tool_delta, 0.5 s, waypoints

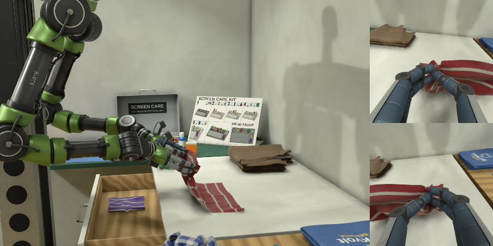R 9 375 1307, 89 44 12, 14 0 -99, 0, tips 0 -7 144, 12 6 147, -12 5 146. L -19 374 1505, 89 43 12, 14 0 -99, 0, tips 0 8 144, 12 -3 146, -12 -2 145. Base. Camera 1326, 0 17 99, 100 2 0

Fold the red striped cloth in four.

R501501523500473500501t500531479i500474485m500476486 L501499523500473500500t500471481i500525485m500522487 B500500500
